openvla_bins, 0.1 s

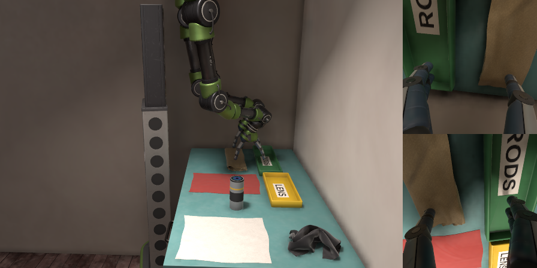R 256 120 1817, 7 96 28, 100 -5 -8, 126, tips 0 -75 146, 12 74 147, -12 74 147. L 266 61 2015, 8 96 28, -99 6 8, 126, tips 0 75 146, 12 -74 147, -12 -74 146. Base. Camera 1491, -1 -96 -28

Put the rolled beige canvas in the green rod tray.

122 127 129 128 128 128 255 128 128 128 128 128 128 128 128 128 122 128 129 128 128 128 255 128 128 128 128 128 128 128 128 128 128 128 128
